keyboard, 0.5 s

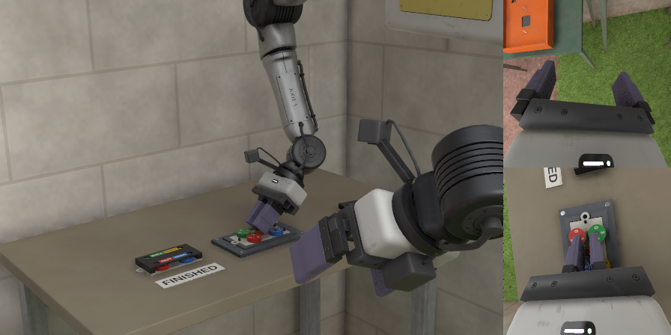R 0 529 1395, -58 68 -45, -60 0 80, 12. L 84 303 669, -58 65 49, 81 37 46, 94. Base. Camera 566, -1 28 96, 100 3 0

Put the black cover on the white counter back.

R> d2 r13 w1 e1 z15
